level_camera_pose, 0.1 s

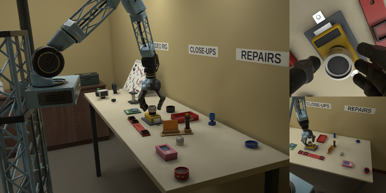R 19 472 1696, 0 100 -1, -97 0 22, 58, tips 0 -42 176, 30 40 178, 0 40 178, -30 40 178. Base. Camera 564, -1 23 97, 100 6 0
R505618674500600499403500522058t500500500i500500500m500500500r500500500 B500500500

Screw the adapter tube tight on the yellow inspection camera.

R505618674500600500401500513058
